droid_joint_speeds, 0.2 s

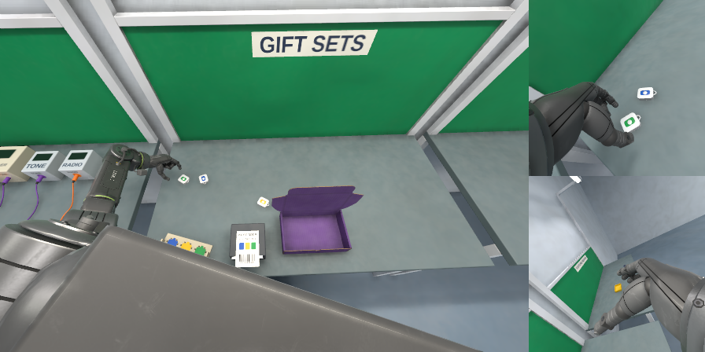R joints 54 122 -36 143 45 -71 162, 395 -466 606, 93 -5 -37, -5 -100 2, 81, tips 13 -10 103, 18 89 104, 3 90 105, -11 90 102, -24 88 86. L joints 6 41 15 56 -102 66 124, 428 507 80, -6 -23 -97, -96 27 0, 34, tips 13 -7 104, 13 -71 106, 5 -37 63, -8 -34 56, -18 -33 50. Torso joints 887. Base. Head 17 57. Camera 118 21 744, 51 16 -84, 29 -96 0

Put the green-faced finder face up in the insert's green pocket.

[0.00, 0.00, 0.00, 0.00, 0.00, 0.00, 0.00, 0.00, 0.000, 0.000, 0.000, 0.000, 0.000, 0.000, 0.000, 0.000, 0.000, 0.000, 0.000, 0.000, 0.000, 0.000, 0.000, 0.22, -0.09, -0.11, -0.38, -0.02, -0.10, -0.25, 0.62, 0.000, 0.000, -0.004, 0.000, -0.003, 0.000, 0.000, 0.001, -0.007, 0.002, 0.000, -0.007, 0.000, 0.000, 0.000, 0.000, 0.000, 0.000, 0.00, 0.00, 0.00]
